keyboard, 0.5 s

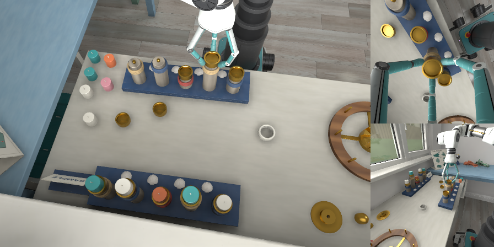R 59 612 450, 0 100 0, 92 0 38, 40, tips 0 -26 199, 23 14 199, -23 13 199. Base. Camera 779, -2 92 38, 100 3 0

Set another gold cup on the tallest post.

> z4 thumb 0 -13 3 index 17 10 4 middle -17 10 5
